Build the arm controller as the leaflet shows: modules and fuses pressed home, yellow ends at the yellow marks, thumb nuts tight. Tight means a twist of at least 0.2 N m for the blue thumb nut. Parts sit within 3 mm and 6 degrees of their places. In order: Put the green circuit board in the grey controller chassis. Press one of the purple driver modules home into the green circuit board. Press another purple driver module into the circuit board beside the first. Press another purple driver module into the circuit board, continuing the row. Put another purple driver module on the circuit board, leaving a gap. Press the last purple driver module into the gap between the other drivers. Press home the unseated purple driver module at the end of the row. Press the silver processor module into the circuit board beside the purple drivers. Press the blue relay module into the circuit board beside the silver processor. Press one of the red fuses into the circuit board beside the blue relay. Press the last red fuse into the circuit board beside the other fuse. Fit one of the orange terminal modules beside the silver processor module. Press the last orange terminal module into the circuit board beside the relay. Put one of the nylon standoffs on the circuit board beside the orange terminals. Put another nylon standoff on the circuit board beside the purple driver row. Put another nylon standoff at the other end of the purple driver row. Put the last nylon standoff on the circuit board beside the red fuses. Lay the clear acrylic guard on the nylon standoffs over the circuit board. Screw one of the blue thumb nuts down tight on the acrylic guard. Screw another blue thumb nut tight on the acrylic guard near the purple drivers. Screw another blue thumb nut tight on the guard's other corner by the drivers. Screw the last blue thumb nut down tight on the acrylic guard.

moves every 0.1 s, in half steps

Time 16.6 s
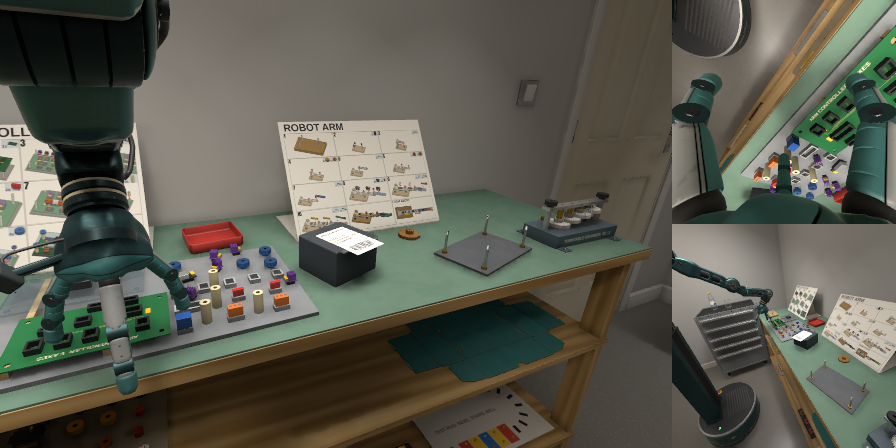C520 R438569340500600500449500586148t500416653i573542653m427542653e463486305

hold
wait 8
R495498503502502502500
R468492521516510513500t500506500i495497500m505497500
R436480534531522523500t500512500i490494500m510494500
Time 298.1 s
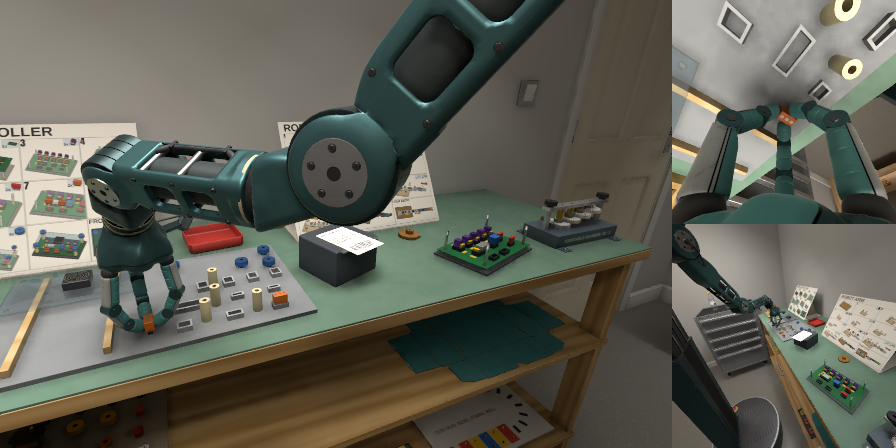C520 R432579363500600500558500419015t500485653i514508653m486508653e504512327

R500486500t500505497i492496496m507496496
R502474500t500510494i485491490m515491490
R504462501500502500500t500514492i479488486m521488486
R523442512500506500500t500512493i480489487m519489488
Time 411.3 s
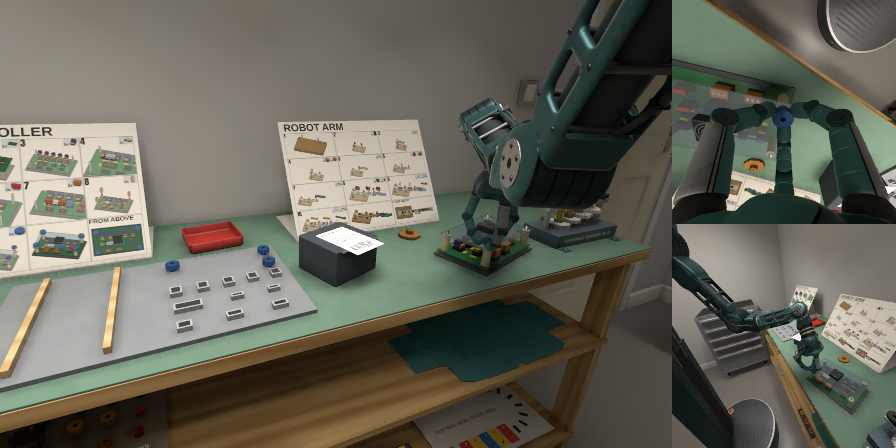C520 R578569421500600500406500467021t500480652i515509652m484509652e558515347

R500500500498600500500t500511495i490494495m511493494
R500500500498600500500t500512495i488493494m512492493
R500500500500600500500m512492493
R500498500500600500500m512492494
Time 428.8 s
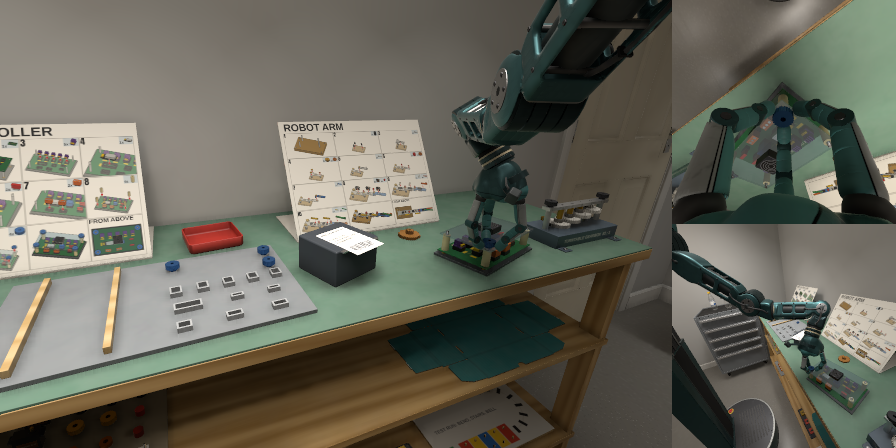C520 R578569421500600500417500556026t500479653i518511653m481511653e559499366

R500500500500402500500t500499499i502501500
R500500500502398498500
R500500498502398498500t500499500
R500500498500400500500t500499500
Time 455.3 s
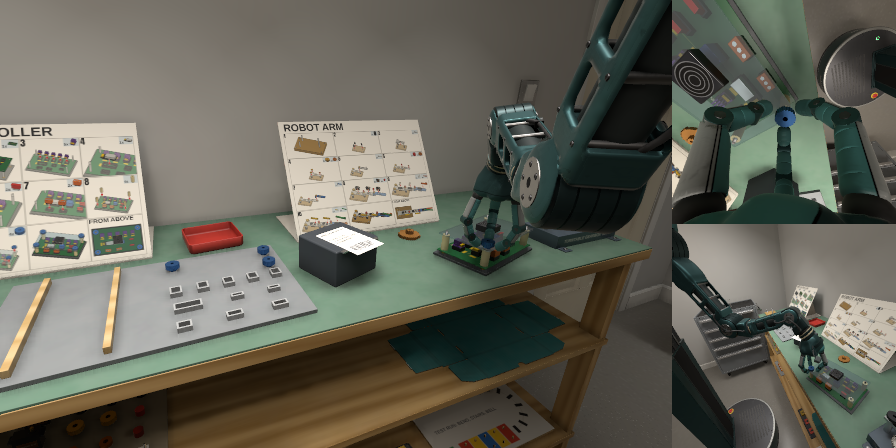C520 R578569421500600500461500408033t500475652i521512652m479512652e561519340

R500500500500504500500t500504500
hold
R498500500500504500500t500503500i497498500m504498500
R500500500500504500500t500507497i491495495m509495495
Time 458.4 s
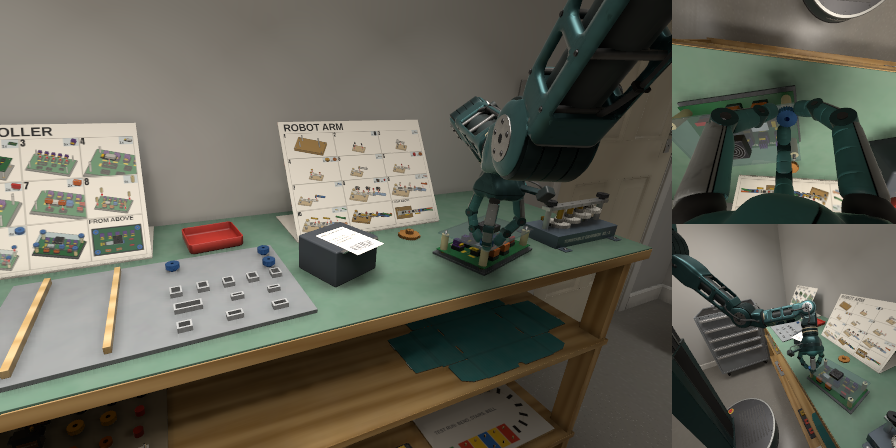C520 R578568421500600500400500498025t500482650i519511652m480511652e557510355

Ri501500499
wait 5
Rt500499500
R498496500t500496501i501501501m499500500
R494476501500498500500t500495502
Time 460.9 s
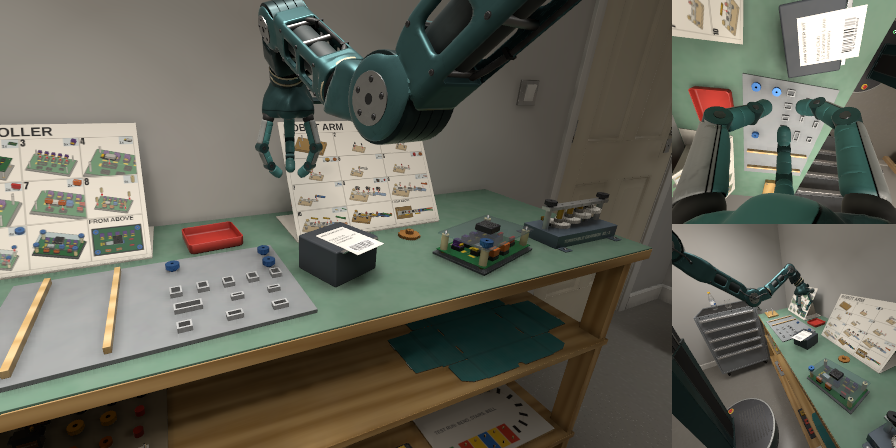C520 R475534419501600500516500401034t500475652i522512652m478512652e517500353

R420480482500464502500
R460490491500482502500
R489496498500494502500
hold
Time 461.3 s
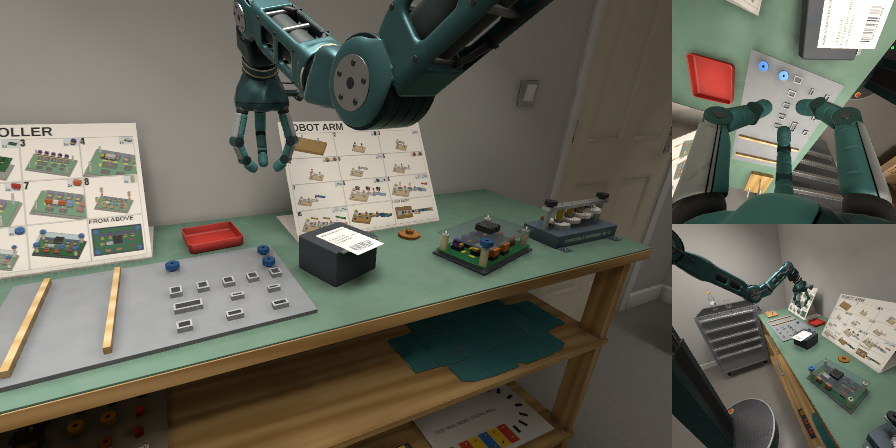C520 R467532417501600500529500404034t500475652i522513652m478512652e512496353

hold
hold
hold
R500502500
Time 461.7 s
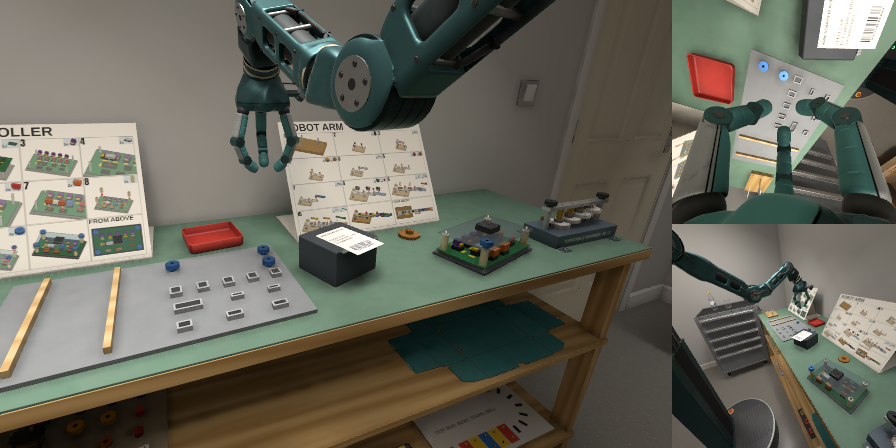C520 R467532417500600500529500404034t500475652i522513652m478512652e512497353

R500504500
hold
hold
hold
R500504500
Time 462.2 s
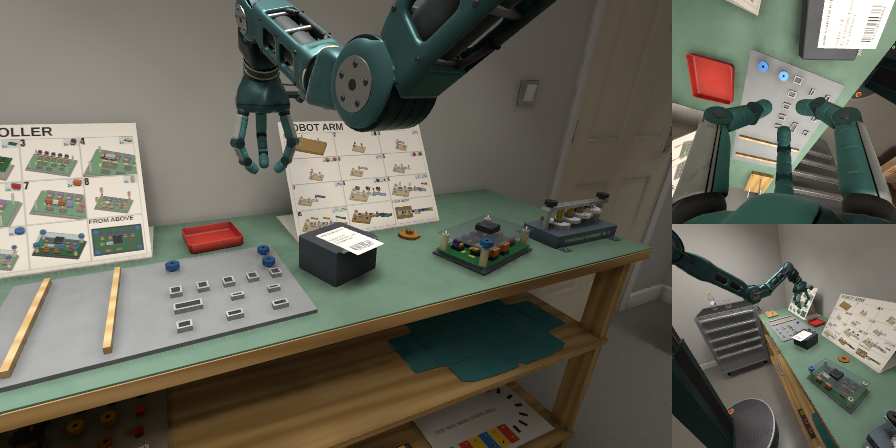C520 R467532417500600500528500404034t500475652i522513652m478512652e512497353

R500514500e500514500
R502528500e500530502
R502540500e500540502
R500550502e502544500
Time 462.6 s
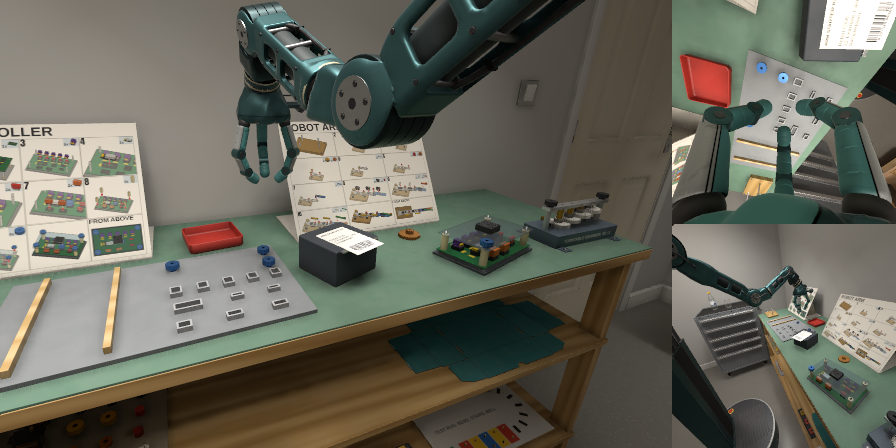C520 R467538417500600500528500404034t500475652i522513652m478512652e512502352

R498550500e502544500
R500546500e500542500
R500540500e500540500
R500538500e500540500
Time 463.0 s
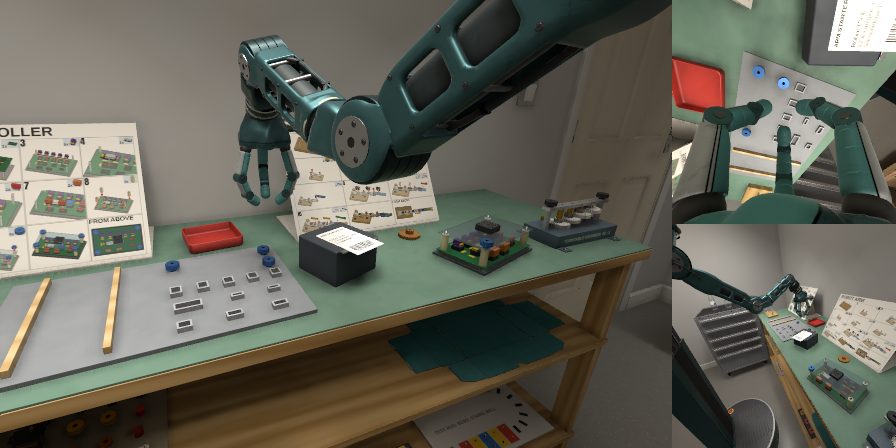C520 R467549417500600500528500404034t500475652i522513652m478512652e513512352

R500540500e500540500
R500538500e500540500
R500538500e500540500
R500538500e500540500
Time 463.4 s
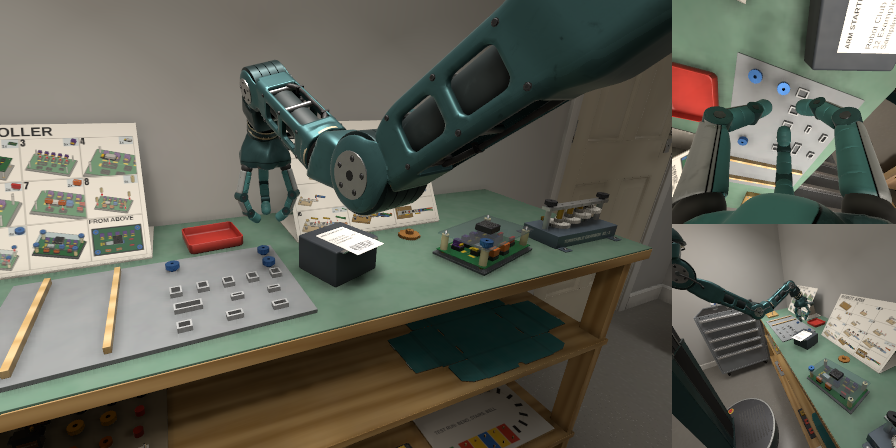C520 R467557417500600500528500404034t500475652i522513652m478512652e513520352

R500536500e500538502
R500524500e498532502
hold
hold
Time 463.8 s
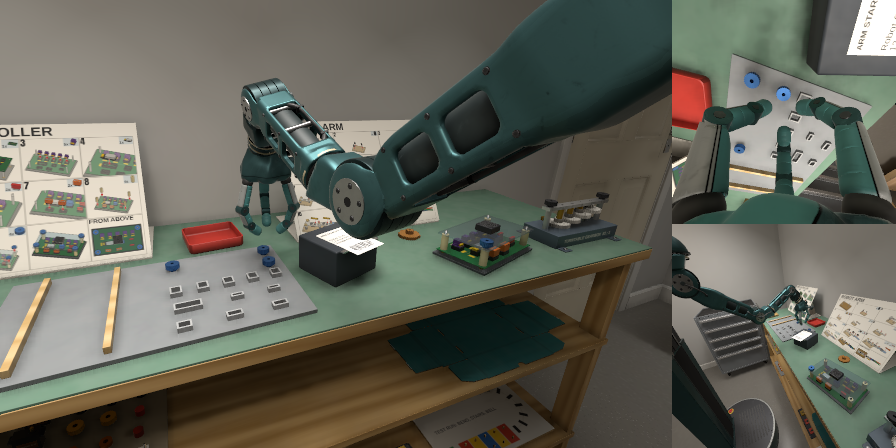C520 R467563417500600500528500404034t500475652i522513652m478512652e512527353

hold
hold
hold
R500518500
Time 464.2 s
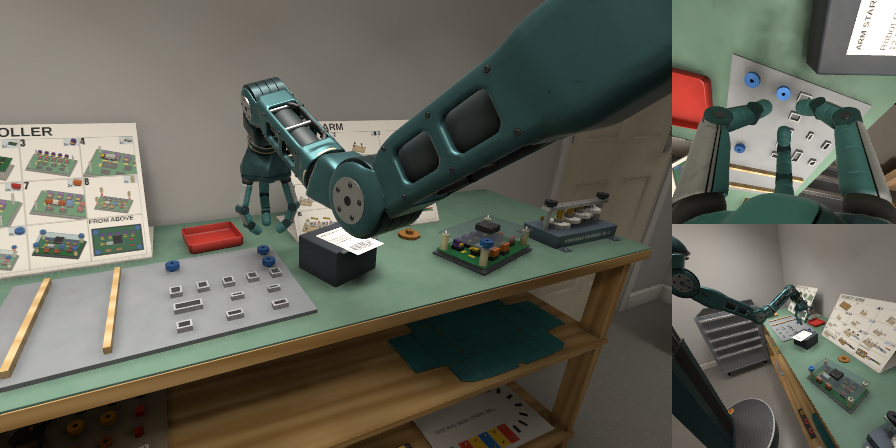C520 R467562417500600500528500404034t500475652i522513652m478512652e512526353

R500536500
R500554498498500500500
R500564500
R500560500
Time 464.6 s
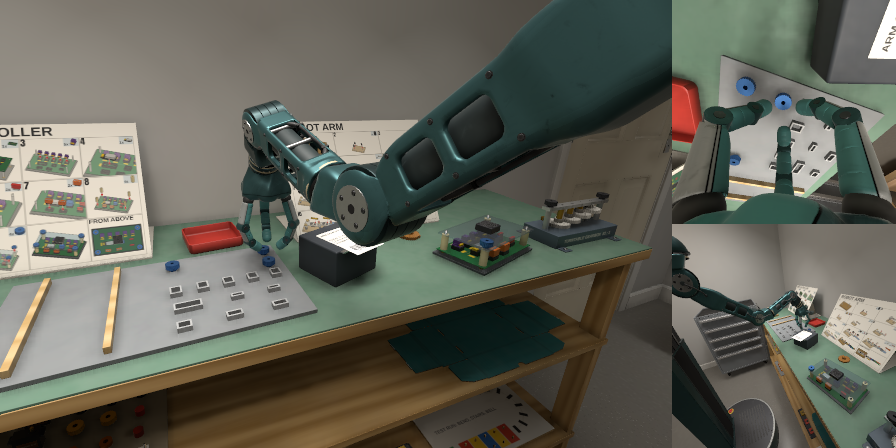C520 R467573417500600499528499404034t500475652i522513652m478512652e514529351

R500548500
R500532500
R500522498
R500510500
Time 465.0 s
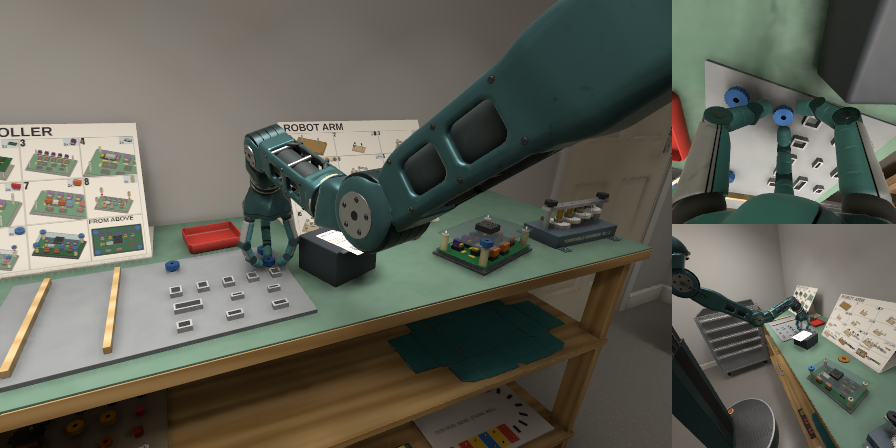C520 R467581417500600499528499404034t500475652i522513652m478512652e514530350

R500504500
hold
hold
Rt500504500i496498500m504498500
hold
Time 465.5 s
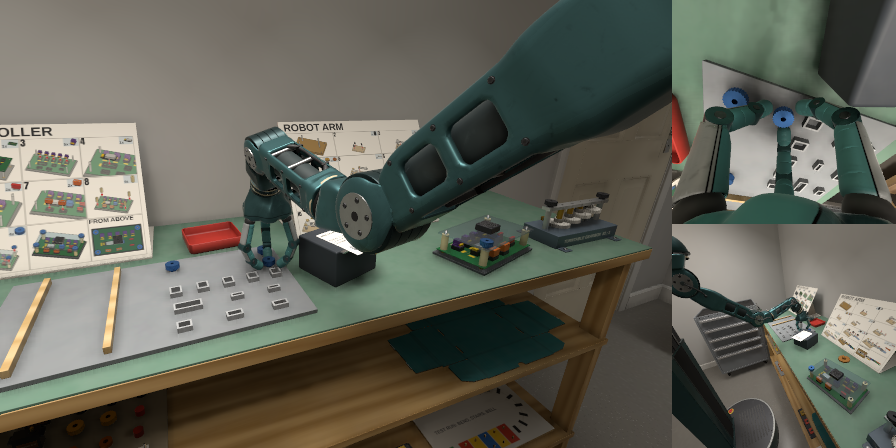C520 R467581417500600500528500404030t500477652i520512652m480512652e514530350

R500498500t500504500i496498500
Rt500504500i496498500m504498500
Rt500504500i496498500m504498500
R500498500t500505500i496498500m504498500
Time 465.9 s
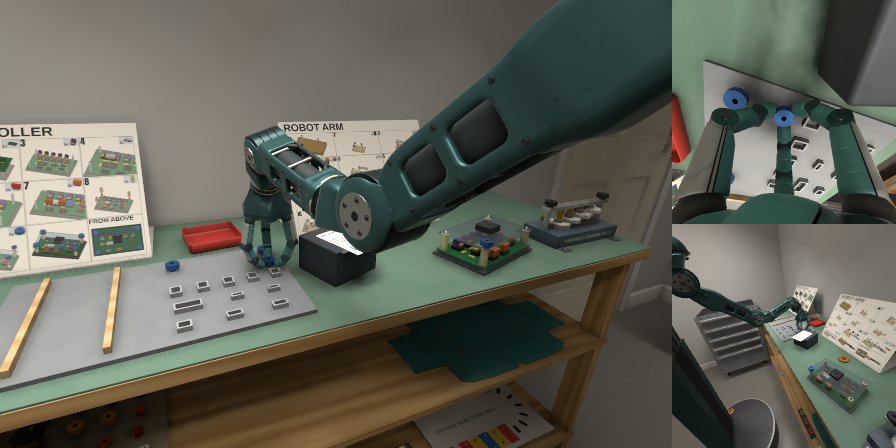C520 R467581417500600500528500404023t500480653i517510653m483510653e514530350

R500494500t500502499i497498499m503498499
R500486500t500506497i492495496m508495496
R500474500t500510495i487493493m513492493
R500462498i487492492m514492492
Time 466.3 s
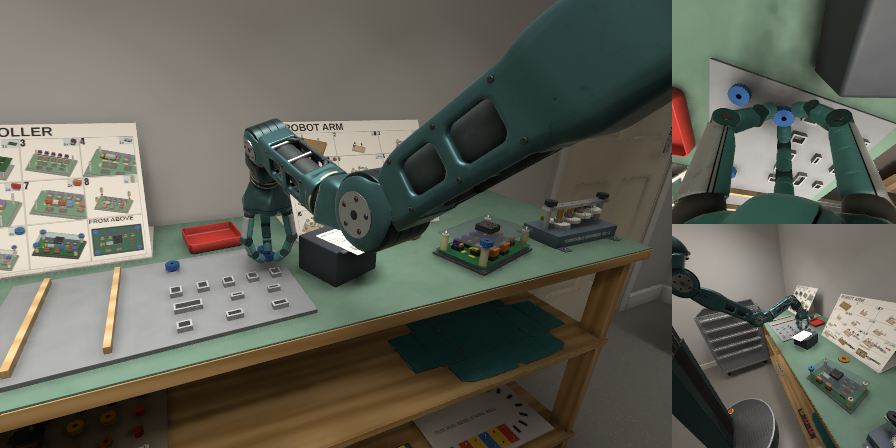C520 R467577417500600500528500404020t500481652i516509652m484509652e514530351

R500442500
R507424503500502500500t500510495m513493493
R534416510500506500500
R566418517500512500500
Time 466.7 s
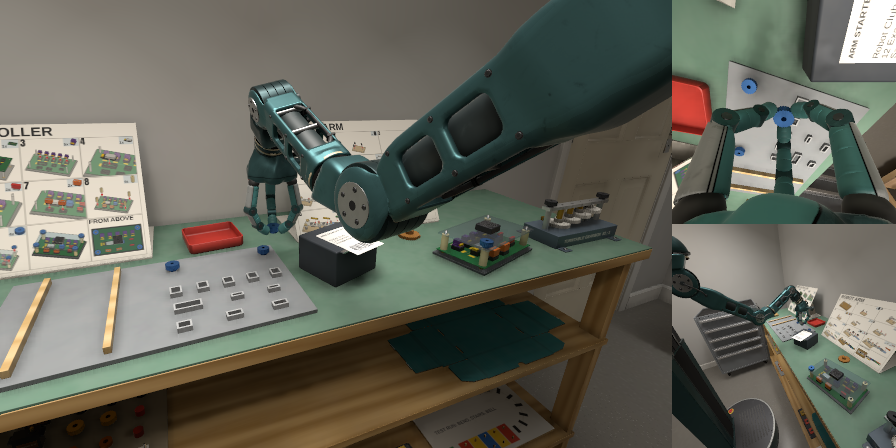C520 R472561419500600500525500403020t500482652i516509652m484509652e514528353

R598418525500518500500
R617416530498520498500
R625418531498522498500
R625418531498522498500
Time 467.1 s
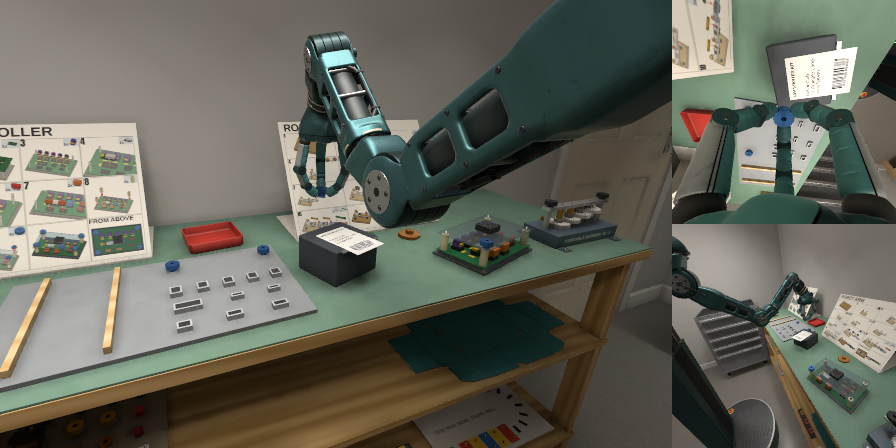C520 R497543425499600500510500401020t500482652i516509652m484509652e522526360

R625418529498522498500
R623416529500522498500
R625416531500522498500
R625416529500522500500
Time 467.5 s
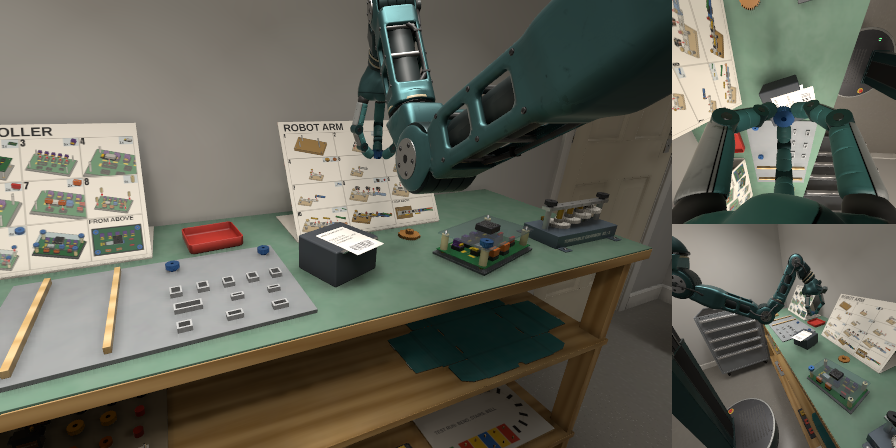C520 R523525431499600500494500400020t500482652i516509652m484509652e533519371

R627416526498524500500
R627418526498526498500
R627418528502528498500
R621418527502528500500
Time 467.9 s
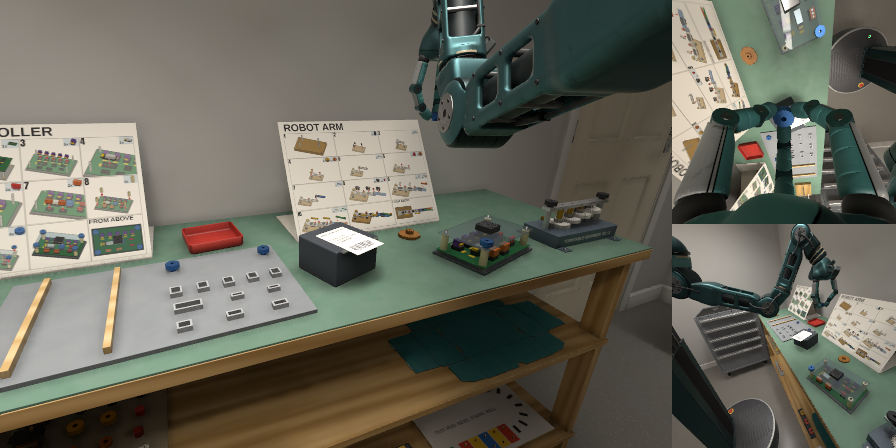C520 R551507437499600500474500403020t500482652i516509652m484509652e547505381

R599434521502522500500
R569454512502514498500
R534476506
R509492503500502500500
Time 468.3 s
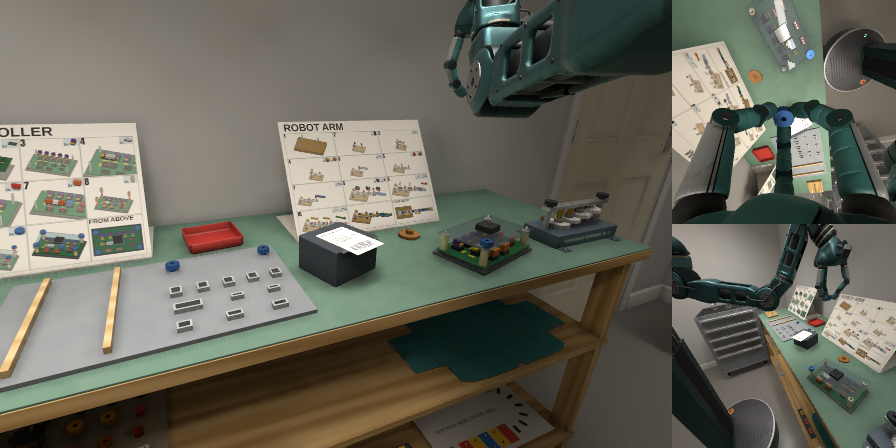C520 R564498439500600501466501406020t500482652i516509652m484509652e557495385

hold
hold
R498520500
R498544500
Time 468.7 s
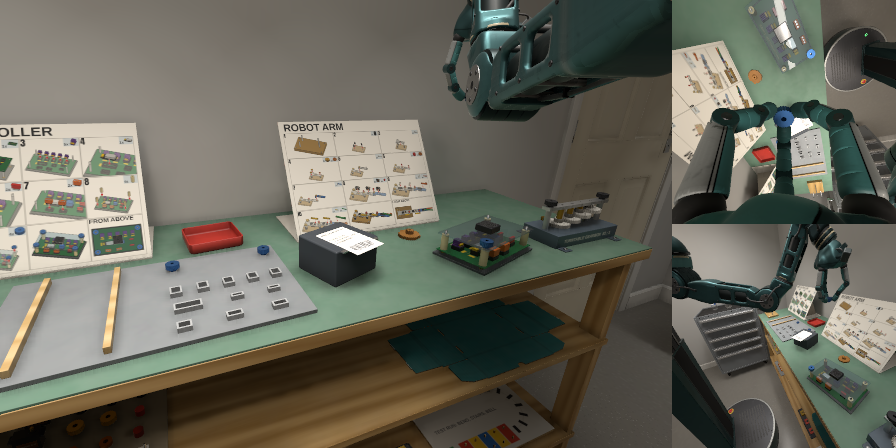C520 R563501439499600501465500406020t500482652i516509652m484509652e557496384

R496570499500498498500
R494586501
R496594501500496500500
R496594501
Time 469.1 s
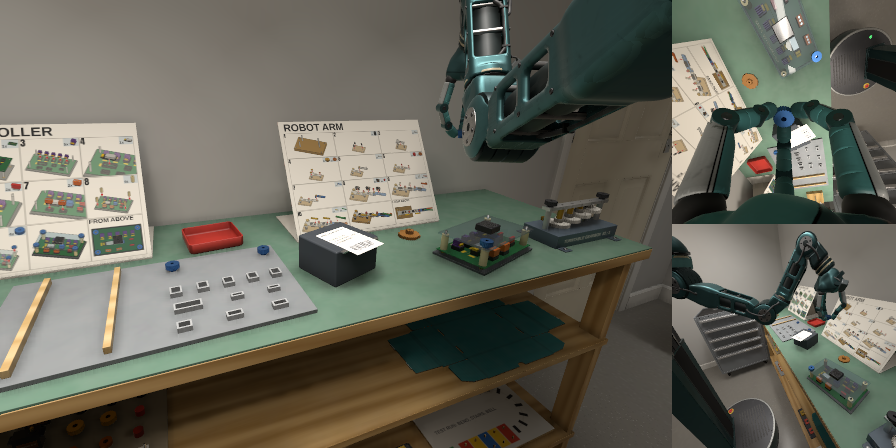C520 R562520439500600500468500405020t500482652i516509652m484509652e556509379

R498594500500498500500
R496594501500498500500
R496594499500498500500
R496596499500496500500
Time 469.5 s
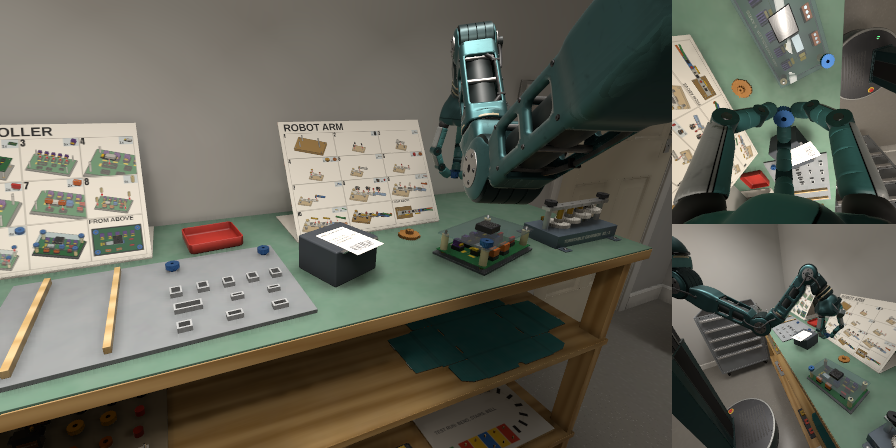C520 R562540439500600500469500405020t500482652i516509652m484509652e556522372

R496600501
R498602500500498500500
R498580498i488493494m513492493
R498552498
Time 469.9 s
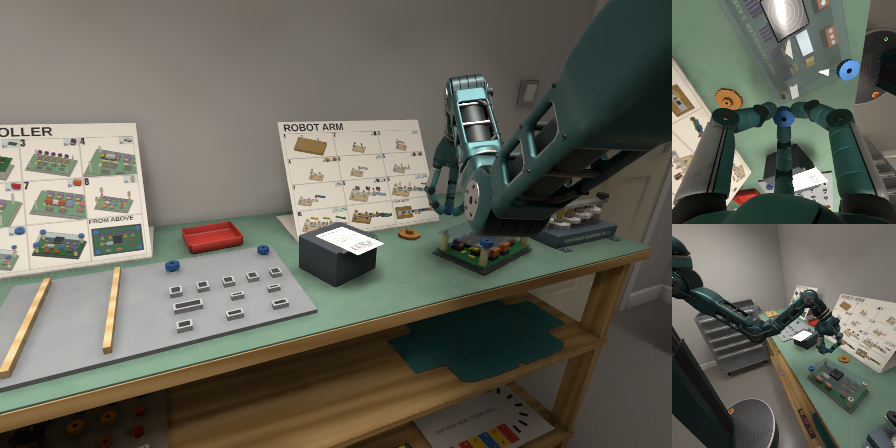C520 R561559439500600499470499404020t500482652i516509652m484509652e556531364

R500524500
hold
hold
R500500500
R500502500
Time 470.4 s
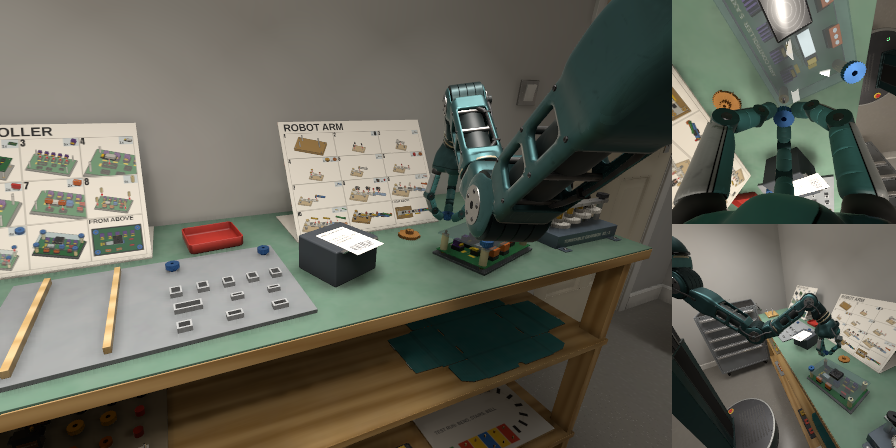C520 R561561440500600500470500404020t500482652i516509652m484509652e556532363

R500512500
R500524500
R502528500
R502526502
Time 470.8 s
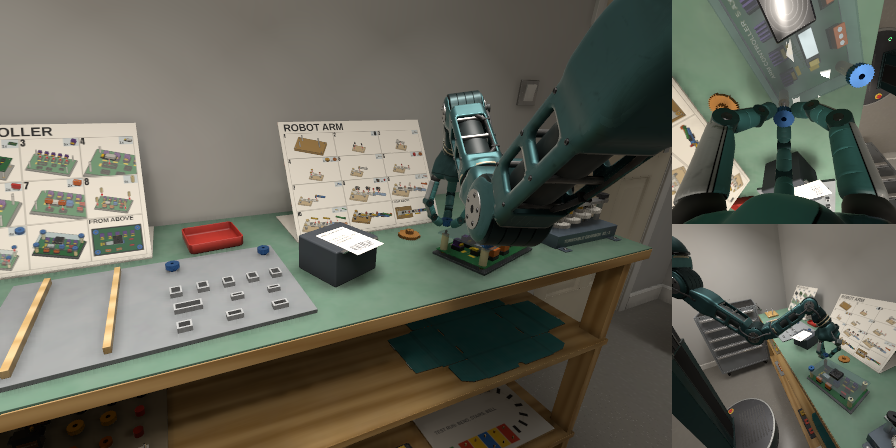C520 R561566440500600500470500404020t500482652i516509652m484509652e556533362

R500520500
R500514500
R498508500
Rt500508497i489493495m511493494
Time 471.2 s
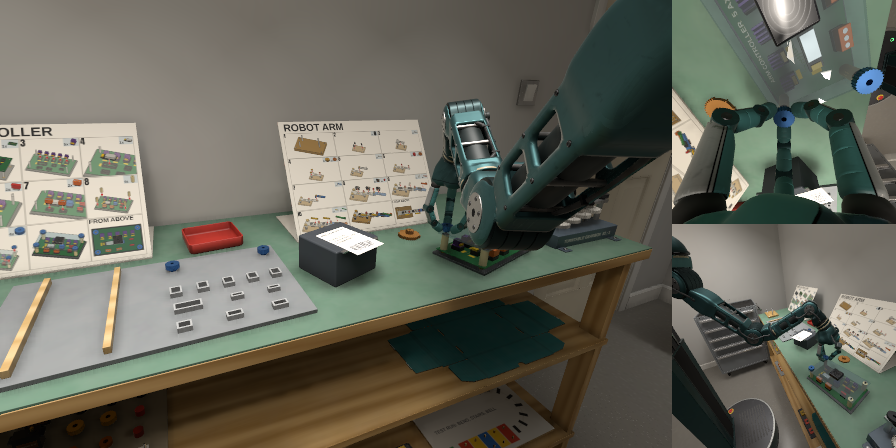C520 R562568440500600500470500405020t500482652i516509652m484509652e556534361

R498506500t500509496i488493494m512492493
Rm512492493
R498504500500506500500i488492494m512492493
R500506500498542500500m512492493
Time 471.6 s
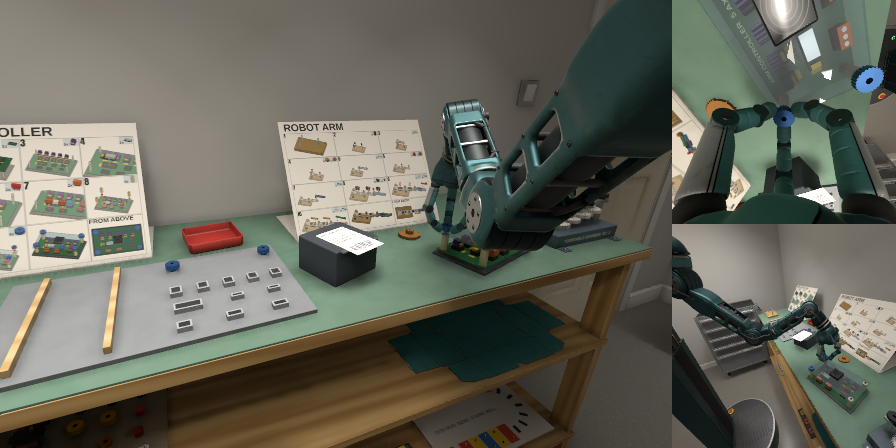C520 R562568440500600500465500406020t500482652i516509652m484509652e556534361

R500506500498582500500
R498504500500602500500
R498504500500606500500
R498504500498606500500
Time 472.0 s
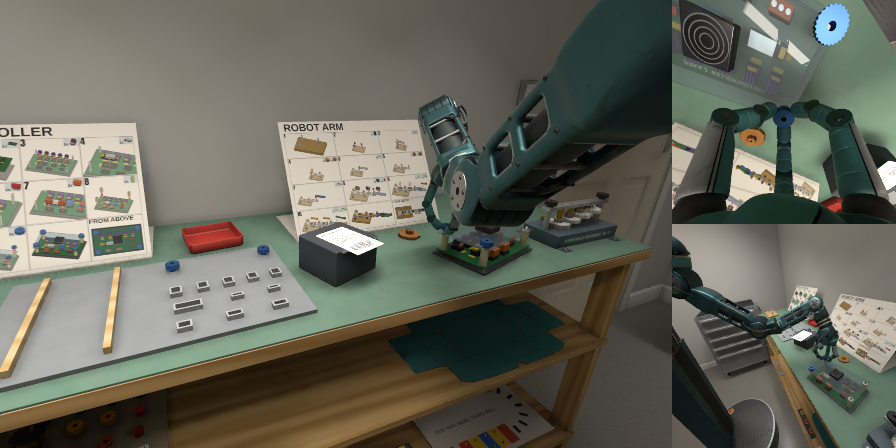C520 R562569440499600500411499454020t500481652i516509652m484509651e551528367

R498504500498606500500
R498504500500606498500
R498504500500600498500
R500504500498564498500
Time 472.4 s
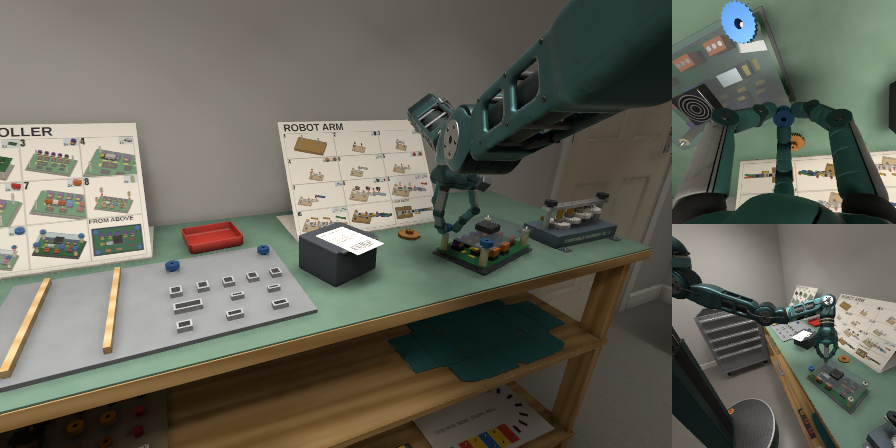C520 R562569440499600501402499519020t500481652i516509652m484509651e550513377

hold
hold
hold
R500502500t500507497i491494496m509494496
R500502500500496500500t500502499i497498499m503498499
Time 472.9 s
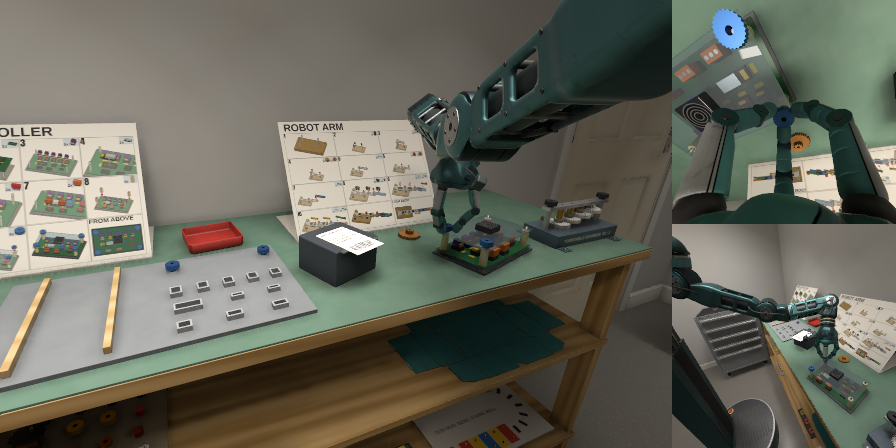C520 R562568440500600500404500529020t500481652i516509652m484509651e550509379

Rt500499500i501500500m499500500
R500502500500488500500t500499500i501501500
R500502500500454500500t500498500i501501500m499501500
R498502500500418500500
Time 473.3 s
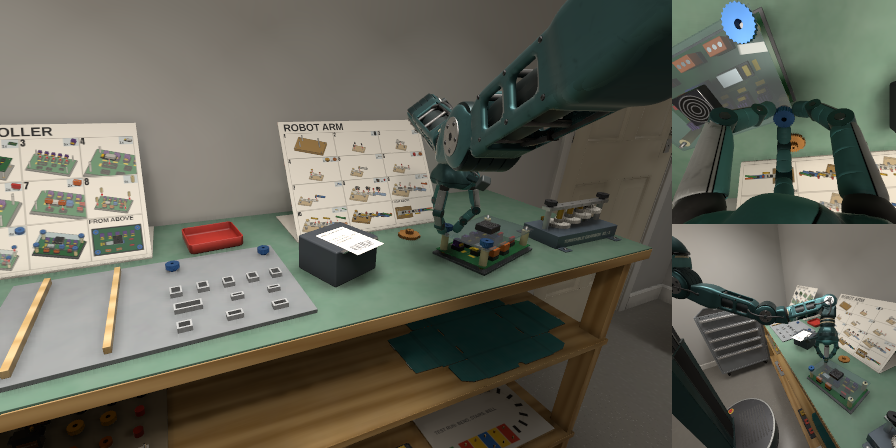C520 R562569440499600500401499513024t500479652i518510652m483510652e549515376

R500500500500402498500
R500498500502398498500
R502500500500398500500
R502500500500398500500i500500499
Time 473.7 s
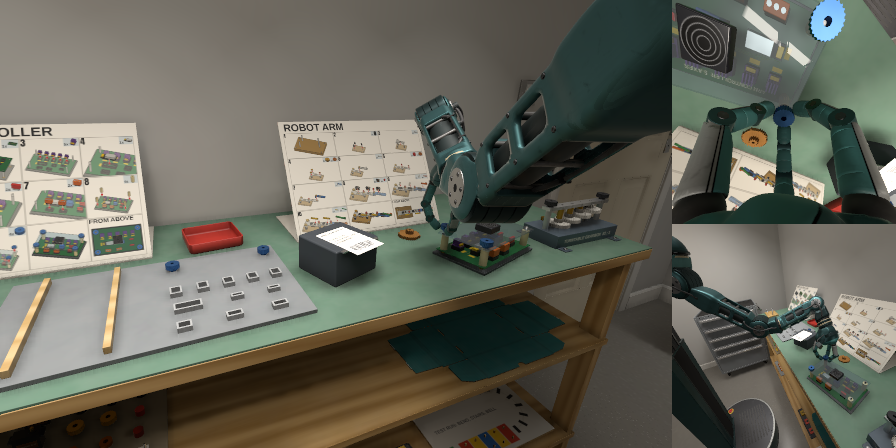C520 R561569440500600499419500441026t500478652i518510652m482510652e551529366

R502500500500398500500
R500500500502406500500
R502500500502442502500
R502500500500478502500
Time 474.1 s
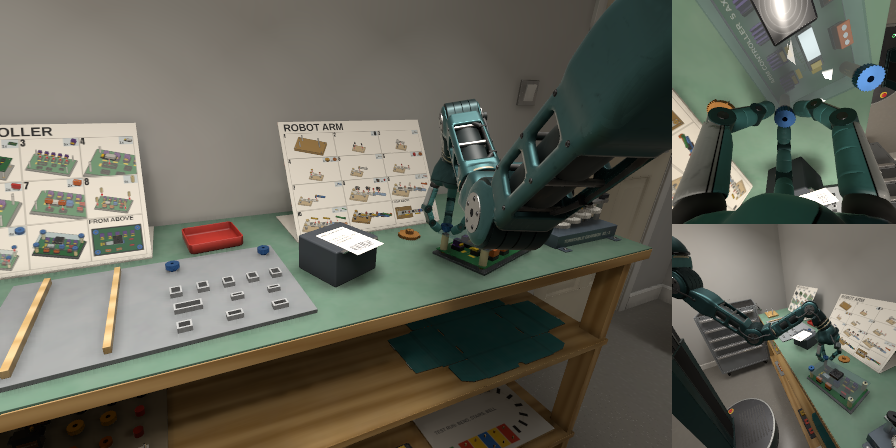C520 R562568440500600500469500405026t500478652i519511652m482510652e556534361

hold
hold
R498500500500504500500t500502501i499500501m501499501
Rt500504501i497498501m503498501
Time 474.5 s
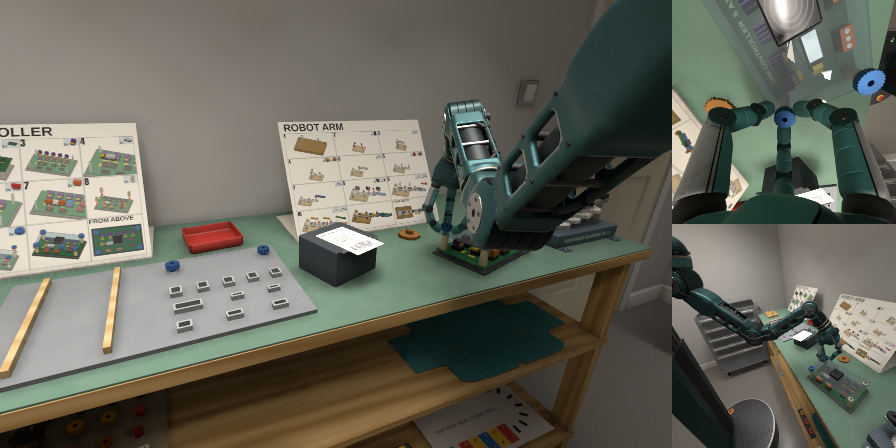C520 R562569440500600500470500405026t500479652i519511652m482510652e556534361

R498500500500504500500t500504500m504498500
R500502500500506500500t500506500i501500500m505497500
R500502500500506500500t500503499i496497498m504497498
R500502500500512500500t500507497i490494495m509495495
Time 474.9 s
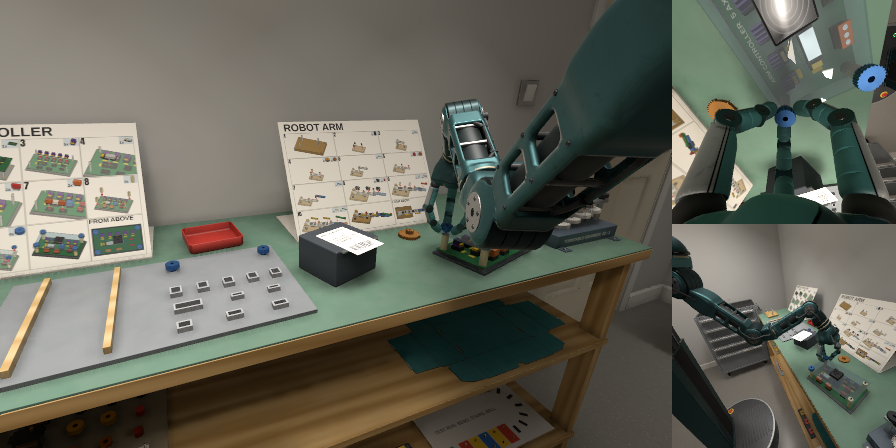C520 R561568440500600500467500406022t500482653i519511653m484509654e555534361

R500502498498544500500t500508496i488493494m511494494
R500500498498580500500
R500500500500598498500t500508496
R498500498500602498500t500510495i488493494m512493493
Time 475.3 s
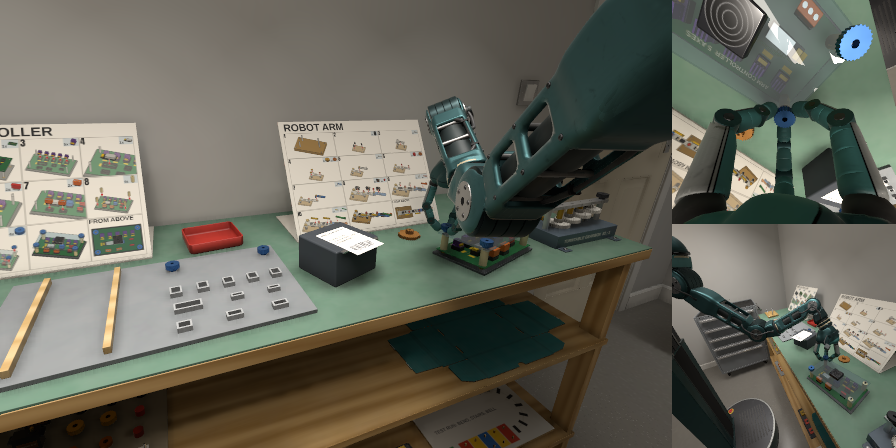C520 R562569440499600500425500433020t500482653i517510652m484509653e552530365

R498500498500602500500t500510495i487492494m514492493
R498500500500602500500t500511495i486492493
R498500498498602498500
R498498498498594498500
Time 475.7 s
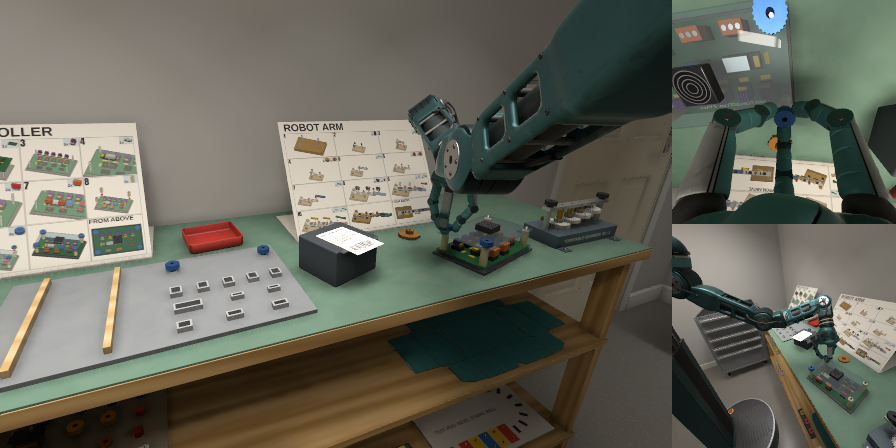C520 R562569440500600501400500504020t500482652i517510652m485509652e549517375

R498498498498558500500m514492493
R498498498500520500500
Rt500509496i489493495m512493494
Rt500508496i490494495m510494494
